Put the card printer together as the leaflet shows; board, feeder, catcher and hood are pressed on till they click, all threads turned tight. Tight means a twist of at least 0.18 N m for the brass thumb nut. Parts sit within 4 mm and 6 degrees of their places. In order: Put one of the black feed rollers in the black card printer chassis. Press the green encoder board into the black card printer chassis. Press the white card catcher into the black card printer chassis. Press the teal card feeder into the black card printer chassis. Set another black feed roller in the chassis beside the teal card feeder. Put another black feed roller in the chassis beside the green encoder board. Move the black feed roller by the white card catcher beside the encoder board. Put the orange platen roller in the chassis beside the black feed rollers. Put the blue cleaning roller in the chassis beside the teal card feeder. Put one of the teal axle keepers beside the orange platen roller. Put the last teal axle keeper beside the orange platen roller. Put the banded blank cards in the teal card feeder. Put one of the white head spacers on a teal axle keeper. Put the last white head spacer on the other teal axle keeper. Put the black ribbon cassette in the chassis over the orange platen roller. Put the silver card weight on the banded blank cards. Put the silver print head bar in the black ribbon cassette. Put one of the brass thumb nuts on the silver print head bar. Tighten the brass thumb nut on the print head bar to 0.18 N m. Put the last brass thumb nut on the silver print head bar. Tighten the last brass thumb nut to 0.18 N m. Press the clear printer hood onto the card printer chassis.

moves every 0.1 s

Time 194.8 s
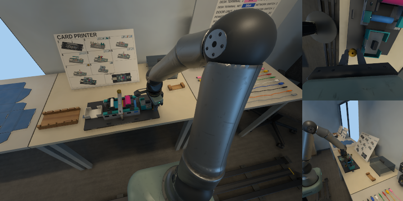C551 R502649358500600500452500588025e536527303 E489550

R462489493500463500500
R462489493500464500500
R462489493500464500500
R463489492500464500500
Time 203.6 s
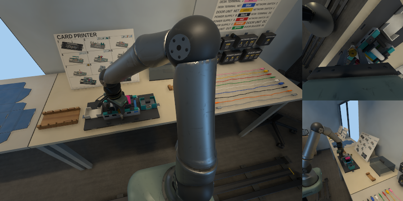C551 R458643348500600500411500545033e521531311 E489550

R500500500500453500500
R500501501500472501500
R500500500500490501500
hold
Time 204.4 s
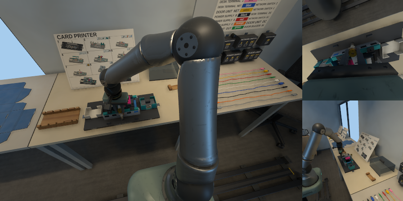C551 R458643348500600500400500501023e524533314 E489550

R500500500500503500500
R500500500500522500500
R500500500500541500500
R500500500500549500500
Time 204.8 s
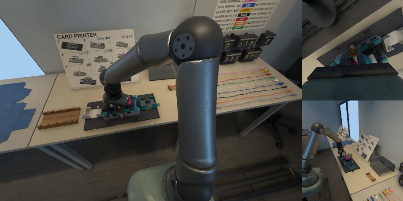C551 R458644348499600500406500533023e522532312 E489550

R500500500500551499500
R500500500500551499500
R500500500500550500500
R500500500499550500500
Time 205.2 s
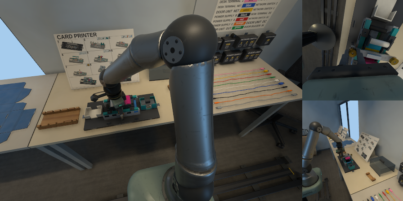C551 R458644349500600500457500590023e517530307 E489550

R500500500499551500500
R500500500500551500500
R500500500500551500500
R500500500499551500500
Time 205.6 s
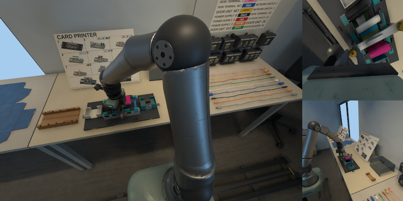C551 R458644349500600500533500594023e513529303 E489550

R500500500499550500500
R500500500500550500500
R500500500500551500500
R500500499499551500500
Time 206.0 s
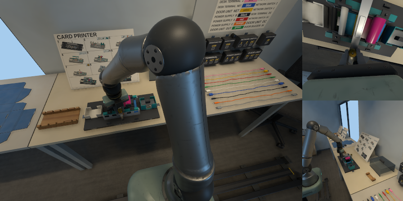C551 R458644349500600500585500552023e510528300 E489550

R500500499499551500500
R500500499499551500500
R500500499500551500500
R500500499500551500500
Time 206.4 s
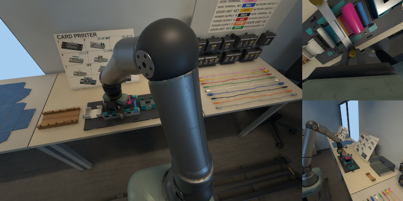C551 R458644349500600500594500467023e507528297 E489550

R500500499499551500500
R500500500499550500500
R500500500500550500500
R500499500500551500500
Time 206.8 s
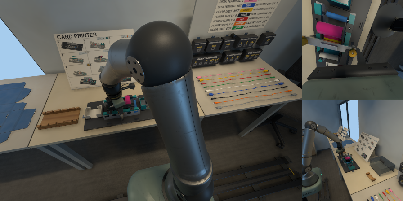C551 R458644349500600500544500410023e504528294 E489550

R500499500500551500500
R500499500500551500500
R500499500500547500500
R500499500500529500500
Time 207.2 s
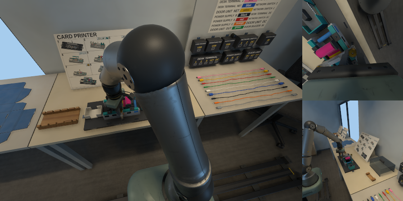C551 R458644348500600500470500405023e501528292 E489550

R500499500500510500500
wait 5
R500498500
hold
hold
R500498500500500500510
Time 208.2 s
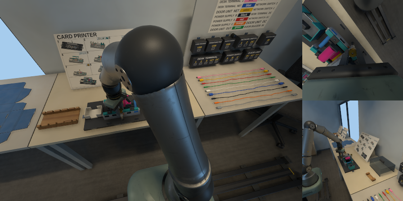C551 R458644348500600500461500408023e500528291 E489550

hold
hold
hold
R500501500500488500500
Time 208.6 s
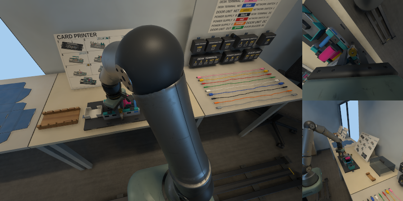C551 R458643349500600500461500408033e500528291 E489550

R500501500500467500500
R500500500500454500500
R500500500500450500500
R500500500500449500500
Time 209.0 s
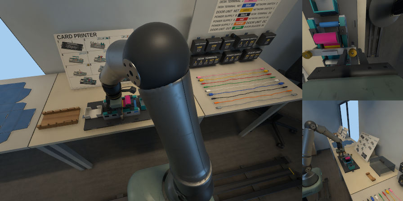C551 R458643349500600500532500405033e503528293 E489550

R500500500500449500500e510499509
R500499500500449500500
R500500500500450500500
R499500499500450500500
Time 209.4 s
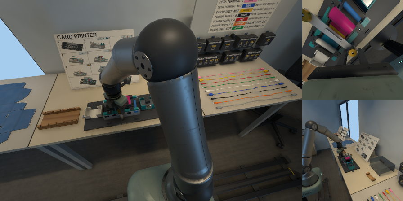C551 R458644348500600500590500455033e507528297 E489550

R500500500500449500500
R501500500500449500500
R500500500500449500500
R500500500500449500500
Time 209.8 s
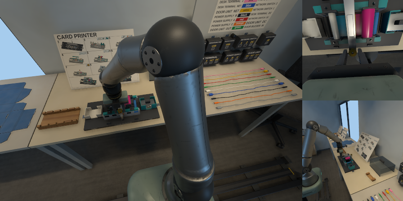C551 R458643348500600500595500532033e510528299 E489550

R500500500500450500500
R500500500500450500500
R500500500500449500500
R500500500500449500500
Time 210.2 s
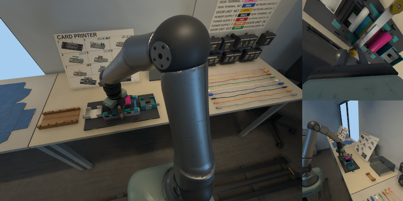C551 R458643348500600500544500590033e513529302 E489550

R500500500500450500500
R500500500500449500500
R500500500500449500500
R500500500500449500500
